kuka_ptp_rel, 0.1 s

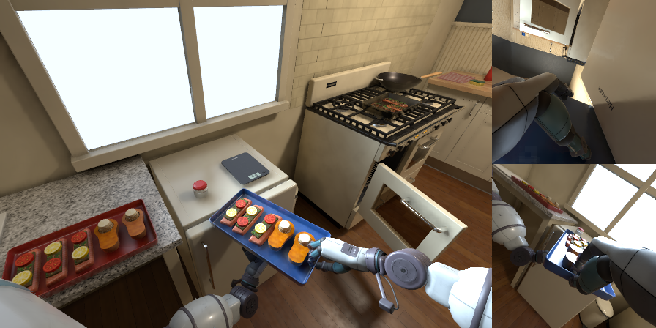R joints 67 53 -92 109 94 -18 -38, 545 -41 880, 11 32 -94, 27 90 34, 0, tips 22 53 152, 29 70 154, 6 72 154. L joints 13 20 -38 75 51 57 -152, 638 201 823, 60 50 63, -69 72 10, 119, tips 22 14 152, 30 -128 154, 6 -130 155. Torso joints 560. Base. Head 22 37. Camera 121 33 1555, 74 30 -60, 38 -93 0

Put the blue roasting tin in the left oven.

L: PTP_REL {A1 -0.17, A2 0.10, A3 0.20, A4 0.59, A5 0.10, A6 -0.36, A7 -0.28}
